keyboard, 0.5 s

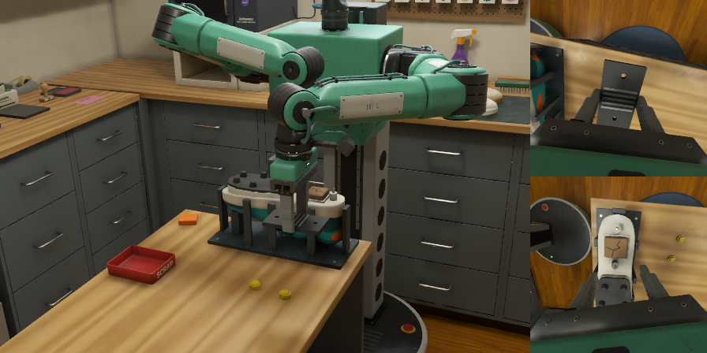R 66 482 1270, 0 100 0, -19 0 -98, 66. L 36 498 1028, 0 100 0, -41 -1 -91, 57. Base. Camera 1547, -1 37 93, 100 4 0

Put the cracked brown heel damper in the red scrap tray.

R> d21 f14 s5 e12 L> x10
